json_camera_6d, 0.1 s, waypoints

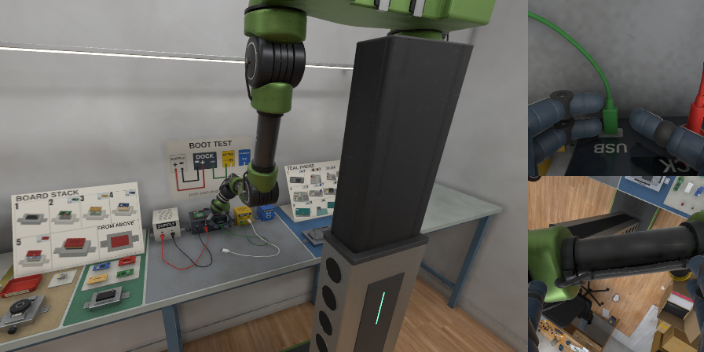R 550 -358 882, -29 96 1, 60 17 78, 126, tips 0 -75 146, 12 74 147, -12 74 147. L -205 249 1168, -2 94 35, -97 7 -25, 22, tips 0 20 129, 12 -19 131, -12 -19 131. Base. Camera 1525, 2 -94 -35
{"right": {"position": [0.550, -0.358, 0.882], "rotation": [-0.744, -0.236, 0.625, 0.602, 0.171, 0.780], "gripper": 0.126, "thumb": [0.000, -0.075, 0.146], "index": [0.012, 0.074, 0.147], "middle": [-0.012, 0.074, 0.147]}, "left": {"position": [-0.205, 0.249, 1.168], "rotation": [0.258, 0.340, -0.904, -0.966, 0.071, -0.249], "gripper": 0.022, "thumb": [0.000, 0.020, 0.129], "index": [0.012, -0.019, 0.131], "middle": [-0.012, -0.019, 0.131]}, "base": [0.000, 0.000, 0.000]}

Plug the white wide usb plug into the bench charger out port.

{"right": {"position": [0.550, -0.358, 0.881], "rotation": [-0.744, -0.234, 0.626, 0.603, 0.169, 0.780], "gripper": 0.126, "thumb": [0.000, -0.075, 0.146], "index": [0.012, 0.074, 0.147], "middle": [-0.012, 0.074, 0.147]}, "left": {"position": [-0.201, 0.226, 1.151], "rotation": [0.258, 0.340, -0.905, -0.966, 0.070, -0.249], "gripper": 0.021, "thumb": [0.000, 0.019, 0.129], "index": [0.012, -0.018, 0.131], "middle": [-0.012, -0.018, 0.130]}, "base": [0.000, 0.000, 0.000]}
